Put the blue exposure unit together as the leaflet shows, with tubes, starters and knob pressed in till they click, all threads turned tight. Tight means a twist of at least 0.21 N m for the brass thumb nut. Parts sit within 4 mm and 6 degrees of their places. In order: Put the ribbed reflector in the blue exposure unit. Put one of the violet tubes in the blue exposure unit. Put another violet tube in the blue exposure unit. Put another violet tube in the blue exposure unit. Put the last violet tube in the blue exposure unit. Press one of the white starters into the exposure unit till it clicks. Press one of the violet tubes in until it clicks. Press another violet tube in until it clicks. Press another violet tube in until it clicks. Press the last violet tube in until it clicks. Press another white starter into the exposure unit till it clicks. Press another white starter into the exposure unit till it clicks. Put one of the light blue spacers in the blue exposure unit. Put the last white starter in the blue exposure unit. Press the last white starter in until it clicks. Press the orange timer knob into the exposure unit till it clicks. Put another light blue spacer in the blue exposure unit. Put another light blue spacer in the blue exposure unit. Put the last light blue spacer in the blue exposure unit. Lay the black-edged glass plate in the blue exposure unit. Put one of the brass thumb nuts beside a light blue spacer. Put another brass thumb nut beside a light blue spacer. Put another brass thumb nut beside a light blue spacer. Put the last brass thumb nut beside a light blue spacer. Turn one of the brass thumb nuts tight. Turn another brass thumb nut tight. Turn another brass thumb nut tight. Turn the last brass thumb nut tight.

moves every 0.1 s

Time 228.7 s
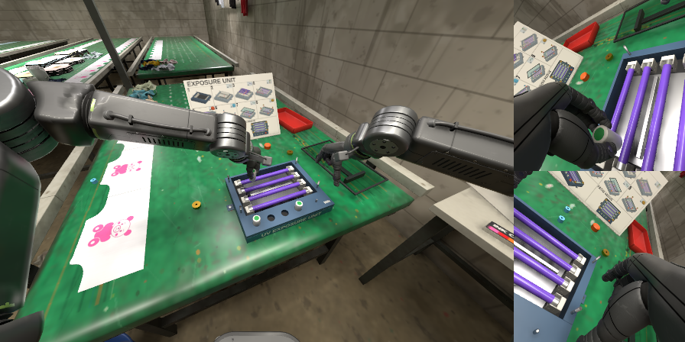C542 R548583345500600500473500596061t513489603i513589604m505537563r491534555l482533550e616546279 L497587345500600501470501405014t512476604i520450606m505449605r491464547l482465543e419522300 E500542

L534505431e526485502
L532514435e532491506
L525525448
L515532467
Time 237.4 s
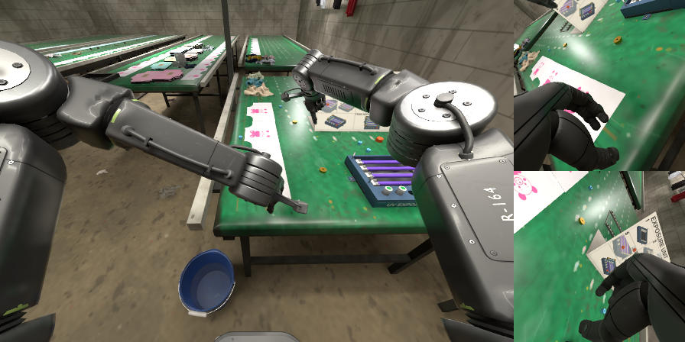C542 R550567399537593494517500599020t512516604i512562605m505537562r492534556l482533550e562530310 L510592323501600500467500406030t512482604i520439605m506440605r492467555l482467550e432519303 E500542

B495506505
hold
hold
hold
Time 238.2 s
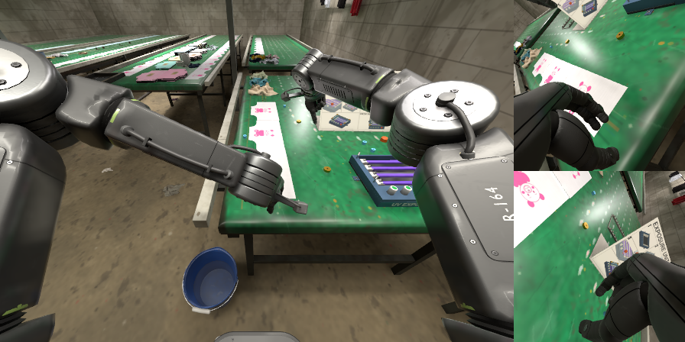C542 R549567399537593494517500599020t512516604i512562605m505537562r492534556l482533550e561530309 L509592322500600500467500406030t512482604i520439606m506440605r492467555l482467550e431518302 E500542

hold
B500504500
B500512500
B500521500
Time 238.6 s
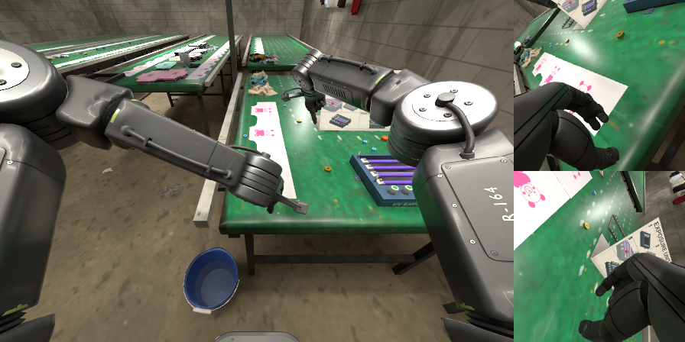C542 R549568398537593494517500599020t512516604i512562605m505537562r492534556l482533550e560530309 L509592322500600500467500406030t512482604i520439606m506440605r492467555l482467550e430518302 E500542

B500530500
B500538500
B500545500
B500552500
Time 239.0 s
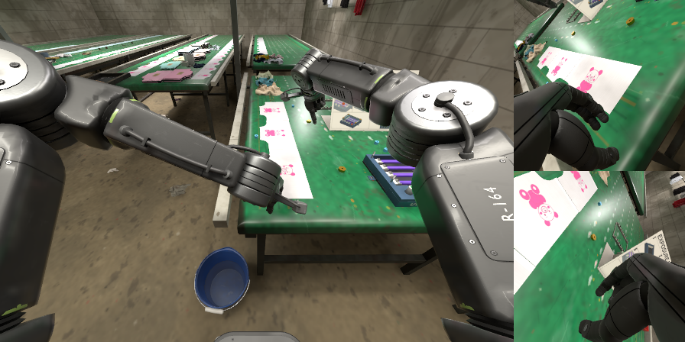C542 R549568398537593494517500599020t512516604i512562605m505537562r492534556l482533550e561530309 L509592322500600500467500406030t512482604i520439606m506440605r492467555l482467550e430518302 E500542

B500558500
B500562499
B500565499
B500568500
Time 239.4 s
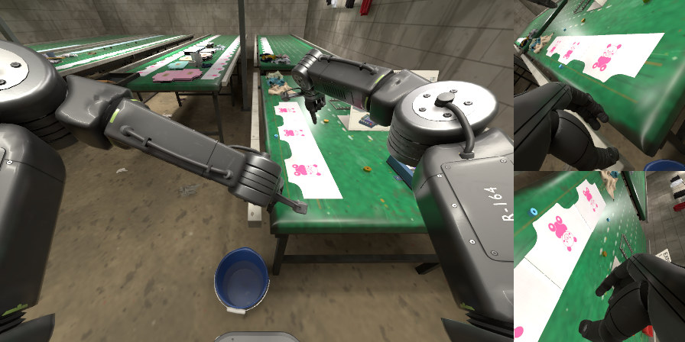C542 R549568398537593494517500599020t512516604i512562605m505537562r492534556l482533550e561530309 L509592322500600500467500406030t512482604i520439605m506440605r492467555l482467550e431518302 E500542

B500569500
B500569500
B500567500
B500565500
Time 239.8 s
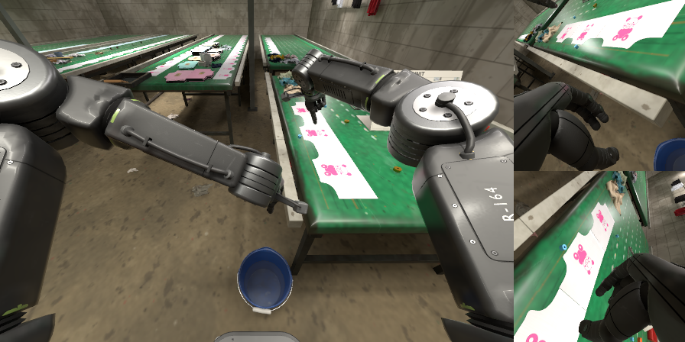C542 R549568398537593494517500599020t512516604i512562605m505537562r492534556l482533550e562530309 L510592322500600500467500406030t512482604i520439605m506440605r492467555l482467550e431518302 E500542

R501499498 B500562499
B500557499
B501551500
B501544500
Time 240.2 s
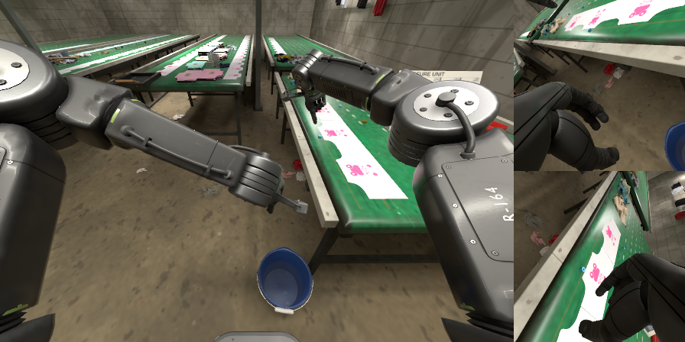C542 R549567398537593494517500599020t512516604i512562605m505537562r492534556l482533550e562530309 L510592322501600500467500406030t512482604i520439605m506440605r492467555l482467550e432518302 E500542

B500536500
B499528500
B500520500
B500511500
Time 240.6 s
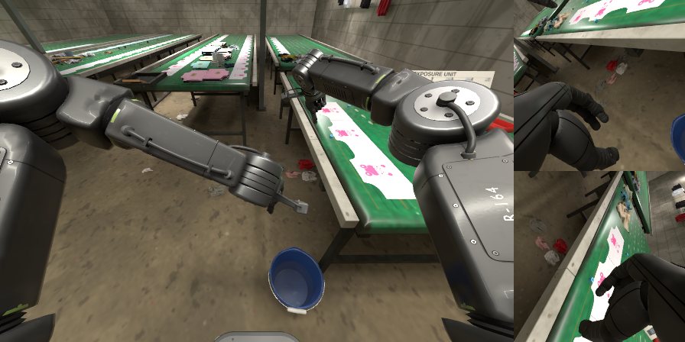C542 R550567398537593494517500599020t512516604i512562605m505537562r492534556l482533550e561529309 L510592322501600500467500406030t512482604i520439605m506440605r492467555l482467550e431518302 E500542

B501506500
B502510500
B505521500
B507533500
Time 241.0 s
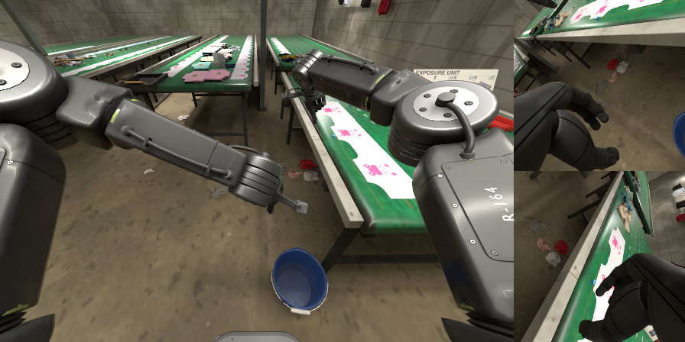C542 R549568399537593494517500599020t512516604i512562605m505537562r492534556l482533550e558530310 L509592322500600500467500406030t512482604i520439606m506440605r492467555l482467550e428518302 E500542

B509544500
B511552500
B513558499
B514561499
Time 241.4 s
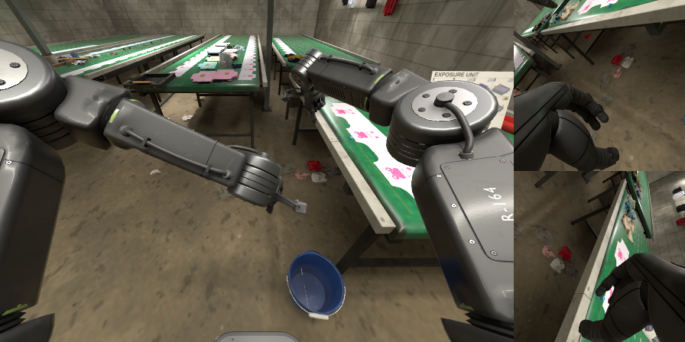C542 R549567399537593494517500599020t512516604i512562605m505537562r492534556l482533550e561530309 L509592323500600500467500406030t512482604i520439605m506440605r492467555l482467550e431519302 E500542

B514562500
B513561500
B512558500
B511552500
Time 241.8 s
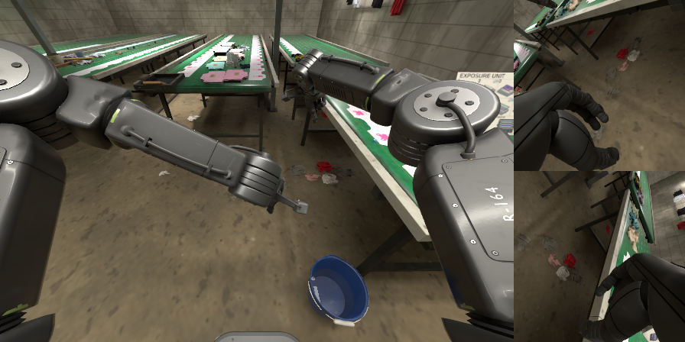C542 R549567398537593494517500599020t512516604i512562605m505537562r492534556l482533550e562529309 L510592322501600500467500406030t512482604i520439605m506440605r492467555l482467550e432518302 E500542

B510544500
B508534500
B505523500
B502511500
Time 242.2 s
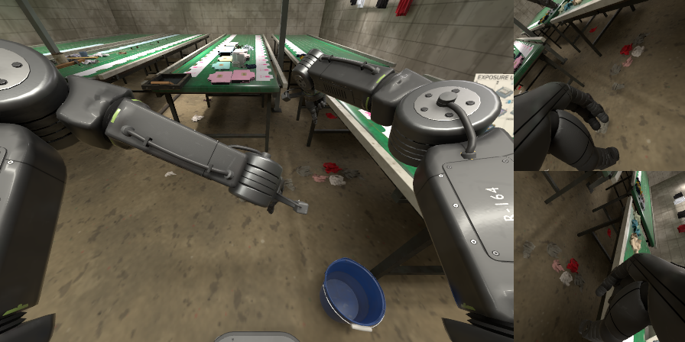C542 R550567398538592494517500599020t512516604i512562605m505537562r492534556l482533550e563529309 L510592322501600500467500406030t512482604i520439605m506440605r492467555l482467550e433518301 E500542

B503503499
B508502496
B515504491
B522507487
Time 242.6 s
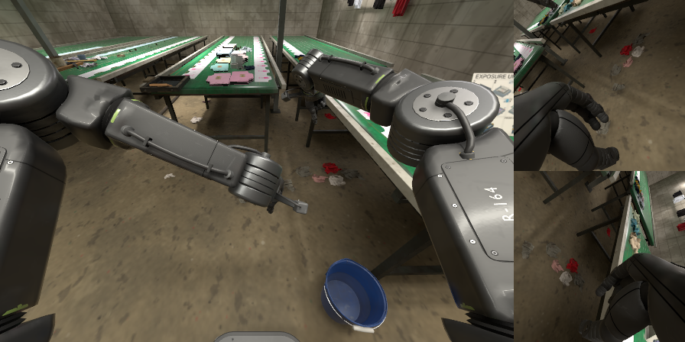C542 R549567399537593494517500599020t512516604i512562605m505537562r492534556l482533550e560530310 L509591323500600500467500406030t512482604i520439606m506440605r492467555l482467550e430519303 E500542

B529509484
B536511480
B541513477
B545514475
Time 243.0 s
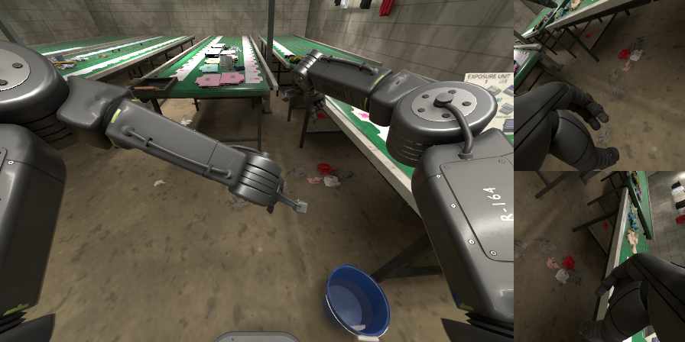C542 R549568399537593494517500599020t512516604i512562605m505537562r492534556l482533550e561530310 L509592323500600500467500406030t512482604i520439605m506440605r492467555l482467550e431519302 E500542

B549515473
B553515470
B555516469
B556516469
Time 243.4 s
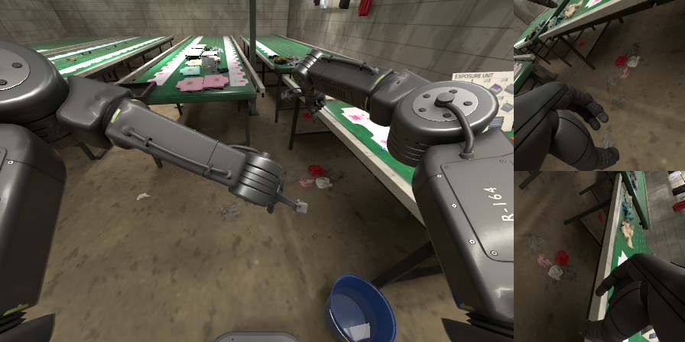C542 R549568399537593494517500599020t512516604i512562605m505537562r492534556l482533550e561530309 L509592323500600500467500406030t512482604i520439605m506440605r492467555l482467550e431519302 E500542

B556516469
B555516469
B553516470
B551515471
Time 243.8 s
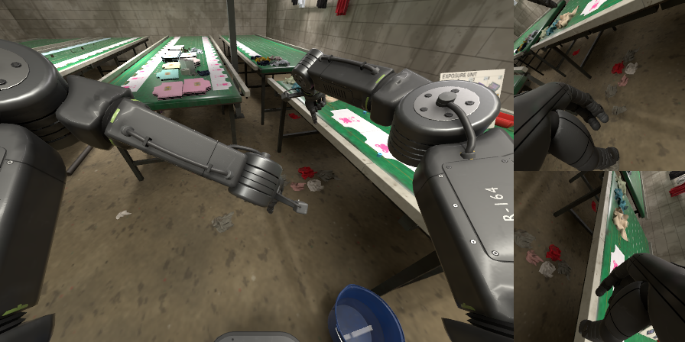C542 R549568398537593494517500599020t512516604i512562605m505537562r492534556l482533550e561529309 L509592322500600500467500406030t512482604i520439605m506440605r492467555l482467550e431518302 E500542

B547514473
B543513476
B538512479
B532510482
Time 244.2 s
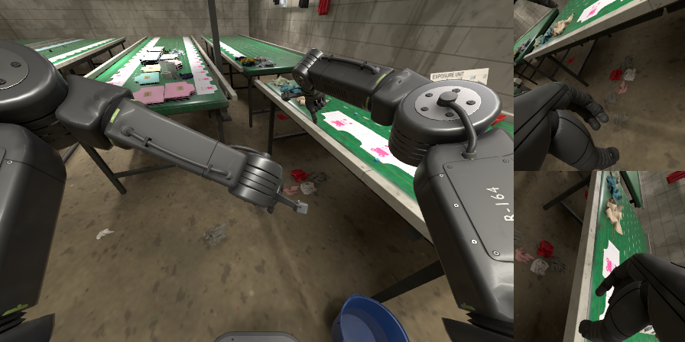C542 R549568398537593494517500599020t512516604i512562605m505537562r492534556l482533550e562529308 L509592322500600500467500406030t512482604i520439606m506440605r492467555l482467550e431518301 E500542

B525508486
B519506490
B512503493
hold
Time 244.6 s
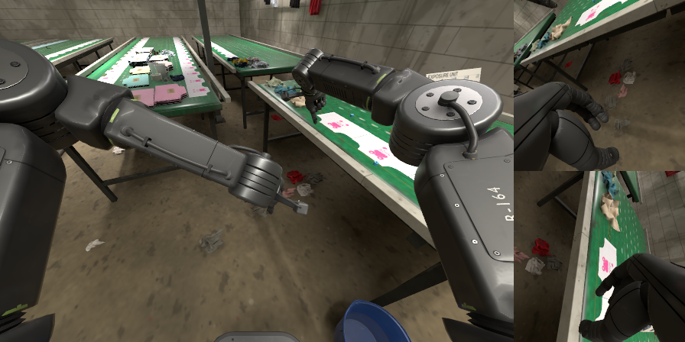C542 R549567398537593494517500599020t512516604i512562605m505537562r492534556l482533550e562529308 L510592322500600500467500406030t512482604i520439606m506440605r492467555l482467550e431518301 E500542

B502501499
B504501498
B508502495
B512502494
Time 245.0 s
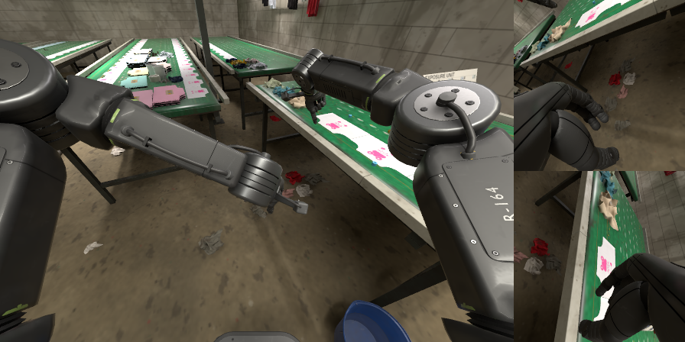C542 R549567399537593494517500599020t512516604i512562605m505537562r492534556l482533550e561530310 L509591323500600500467500406030t512482604i520439605m506440605r492467555l482467550e431519303 E500542

B516503492
B519503490
B522504488
B525504487
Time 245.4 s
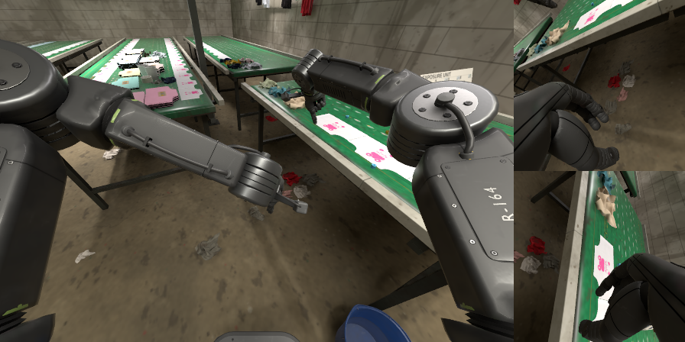C542 R549567399537593494517500599020t512516604i512562605m505537562r492534556l482533550e561530309 L509592323500600500467500406030t512482604i520439606m506440605r492467555l482467550e431519302 E500542

B529505485
B532505483
B534505481
B537506480
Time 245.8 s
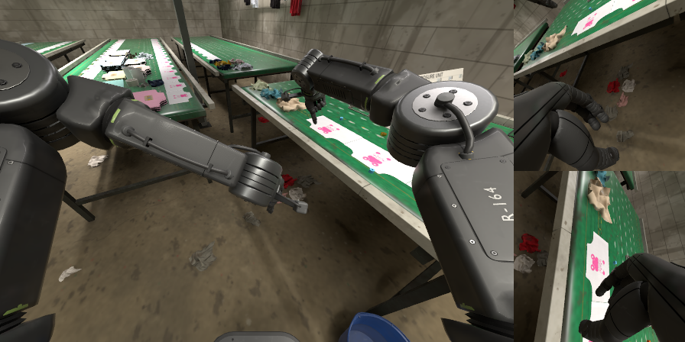C542 R549568399537593494517500599020t512516604i512562605m505537562r492534556l482533550e561530309 L510592323500600500467500406030t512482604i520439606m506440605r492467555l482467550e431519302 E500542

B540507479
B543507478
B545507476
B547507475
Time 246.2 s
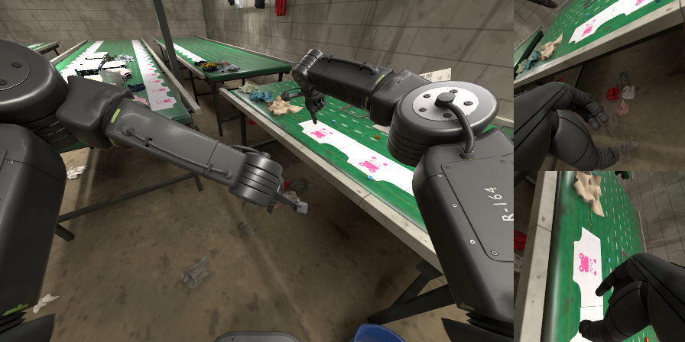C542 R549567399537593494517500599020t512516604i512562605m505537562r492534556l482533550e561530309 L510592323500600500467500406030t512482604i520439605m506440605r492467555l482467550e431519302 E500542

B549508474
B551508473
B553508472
B555508471
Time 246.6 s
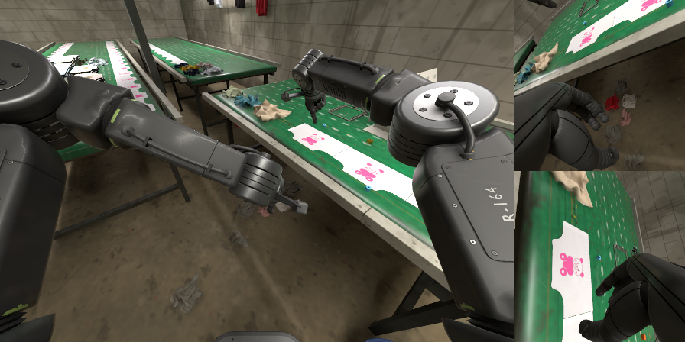C542 R549567399537593494517500599020t512516604i512562605m505537562r492534556l482533550e561530309 L510592323500600500467500406030t512482604i520439606m506440605r492467555l482467550e431519302 E500542

B556509470
B557509469
B558509469
B559509469
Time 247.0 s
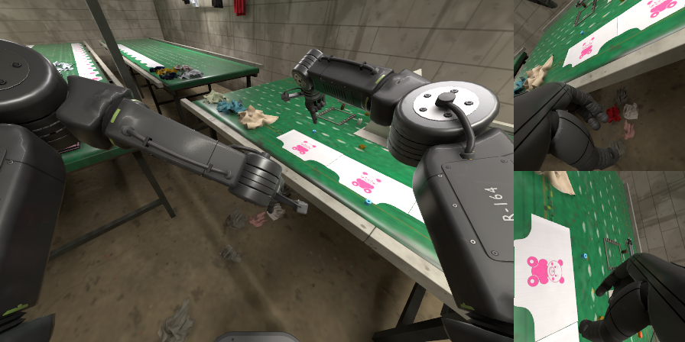C542 R549567398537593494517500599020t512516604i512562605m505537562r492534556l482533550e561530309 L510592322500600500467500406030t512482604i520439606m506440605r492467555l482467550e431518302 E500542

B559509469
B560509468
B560509468
B560509468
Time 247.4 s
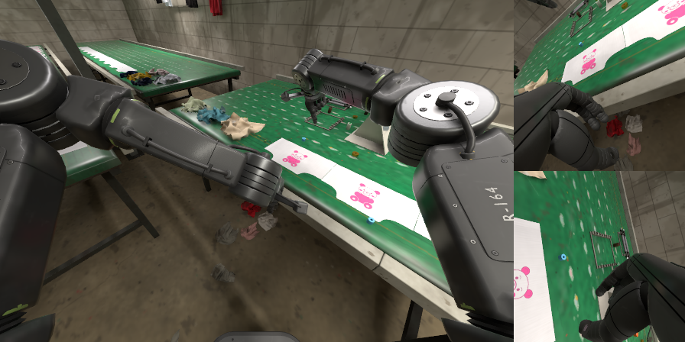C542 R549567398537593494517500599020t512516604i512562605m505537562r492534556l482533550e561530309 L509592322500600500467500406030t512482604i520439606m506440605r492467555l482467550e431518302 E500542

B560509468
B560509468
B559508469
B558508469
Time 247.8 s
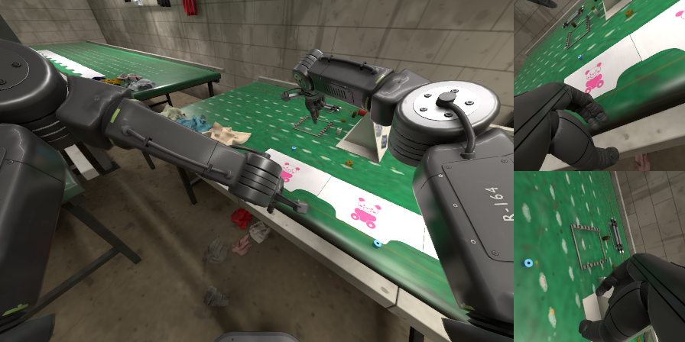C542 R549567398537593494517500599020t512516604i512562605m505537562r492534556l482533550e562530311 L510592322500600500467500406030t512482604i520439606m506440605r492467555l482467550e432518306 E500542

B557509470
B556509470
B554508471
B552508472
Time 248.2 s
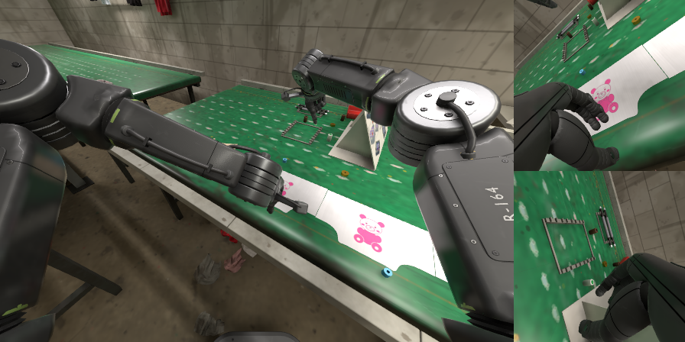C542 R549567398537593494517500599020t512516604i512562605m505537562r492534556l482533550e562529309 L510592322500600500467500406030t512482604i520439605m506440605r492467555l482467550e431518302 E500542

B551508473
B549508474
B547508475
B545507476
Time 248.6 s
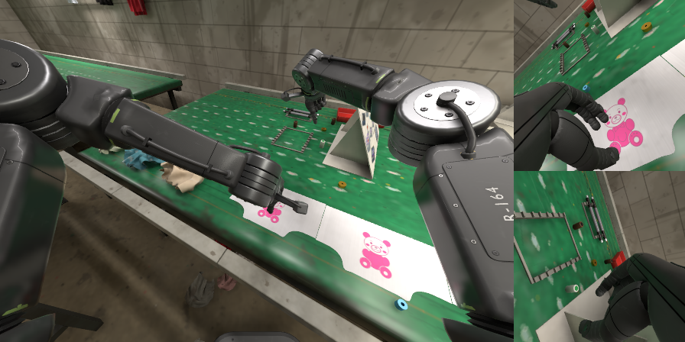C542 R549568398537593494517500599020t512516604i512562605m505537562r492534556l482533550e561529309 L509592322500600500467500406030t512482604i520439606m506440605r492467555l482467550e431518302 E500542

B542506478
B539506479
B537506480
B534506482
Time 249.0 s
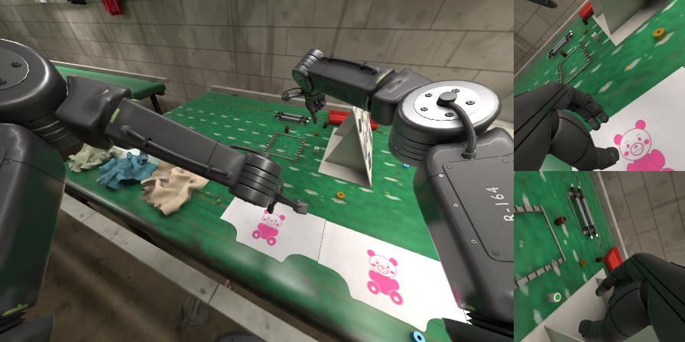C542 R549567398537593494517500599020t512516604i512562605m505537562r492534556l482533550e561529309 L509592322500600500467500406030t512482604i520439606m506440605r492467555l482467550e431518302 E500542

B531505484
B528505485
B525504487
B521504489
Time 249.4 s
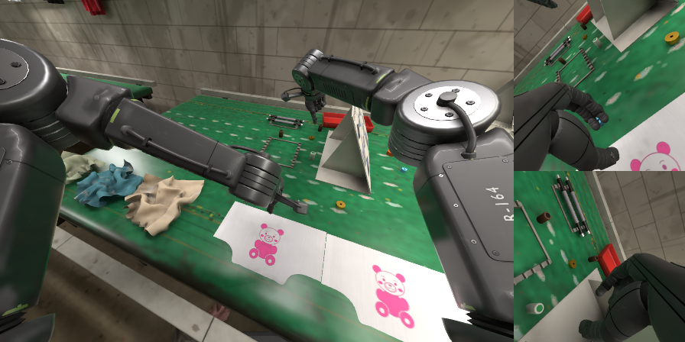C542 R549568398537593494517500599020t512516604i512562605m505537562r492534556l482533550e562529309 L509592322500600500467500406030t512482604i520439605m506440605r492467555l482467550e431518301 E500542

B518503490
B515503492
B512502494
B508501496
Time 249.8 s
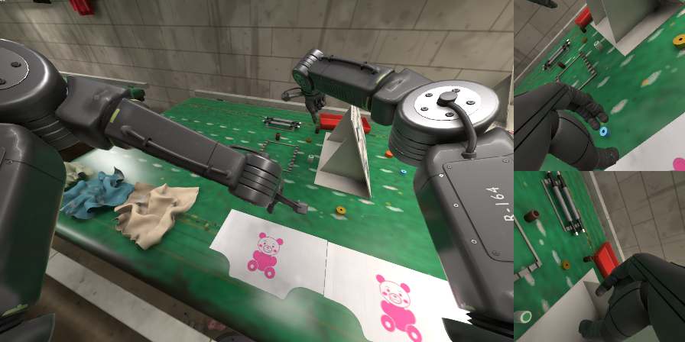C542 R549567398537593494517500599020t512516604i512562605m505537562r492534556l482533550e562529309 L509592322500600500467500406030t512482604i520439606m506440605r492467555l482467550e431518302 E500542

B504500497
hold
hold
hold
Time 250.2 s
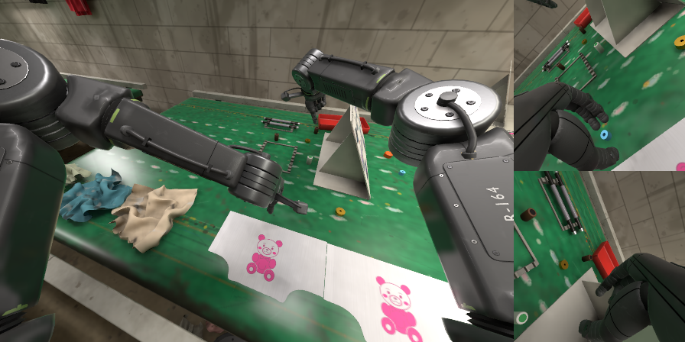C542 R549567398537593494517500599020t512516604i512562605m505537562r492534556l482533550e561529309 L509592322500600500467500406030t512482604i520439605m506440605r492467555l482467550e431518302 E500542

hold
R502517498 L495504514500504500500
R504534496 L491508528500509500500
R507555495 L487517544500513500500
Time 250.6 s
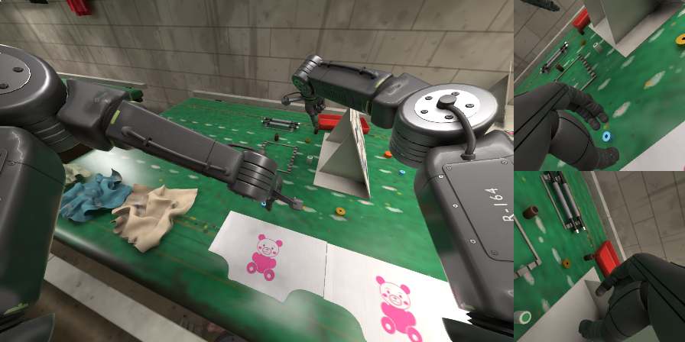C542 R550572398537593494517500599020t512516604i512562605m505537562r492534556l482533550e563531309 L508593326500600500463500407030t512482604i520439606m506440605r492467555l482467550e429520302 E500542

R508567495e516525504 L484526551500515500500e481526506
R508567494e512525504 L487533541501511500500
R507556494 L491535524501506500500
R504534495 L496526509
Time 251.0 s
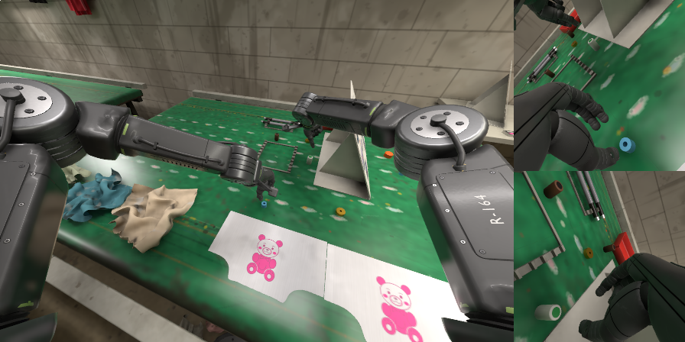C542 R552594397537593494517500599020t512516604i512562605m505537562r492534556l482533550e568539310 L504603340500600499451500413030t512482604i520439606m506440605r492467555l482467550e424529304 E500542

R502516497
hold
hold
hold
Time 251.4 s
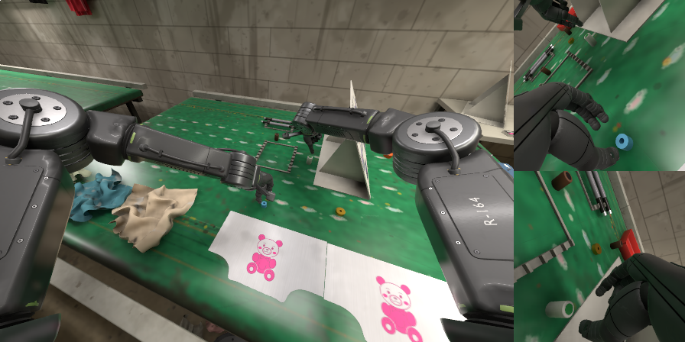C542 R553598396537593494517500599020t512516604i512562605m505537562r492534556l482533550e569541311 L504606341500600500451500413030t512482604i520439605m506440605r492467555l482467550e424531306 E500542

R500510498 L501507497
R501522497500500501500 L502515496
R501532497 L502522496500501500500
R500533498 L501523497
